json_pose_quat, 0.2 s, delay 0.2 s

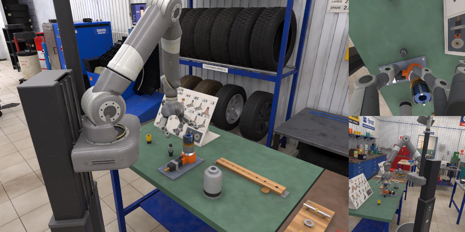R 316 366 147, 2 1 -100, 93 38 2, 31, tips 0 -30 175, 30 121 161, 0 24 178, -30 124 158. Base. Camera 229 -784 752, 8 91 -40, 100 -9 -2
{"arm": {"position": [0.316, 0.366, 0.147], "rotation": [0.007, 0.558, 0.829, 0.009], "gripper": 0.031, "thumb": [0.000, -0.030, 0.175], "index": [0.030, 0.121, 0.161], "middle": [0.000, 0.024, 0.178], "ring": [-0.030, 0.124, 0.158]}, "base": [0.000, 0.000, 0.000]}

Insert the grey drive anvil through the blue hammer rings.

{"arm": {"position": [0.307, 0.373, 0.132], "rotation": [0.008, 0.558, 0.829, 0.012], "gripper": 0.032, "thumb": [0.000, -0.028, 0.176], "index": [0.030, 0.125, 0.157], "middle": [0.000, 0.027, 0.178], "ring": [-0.030, 0.124, 0.157]}}
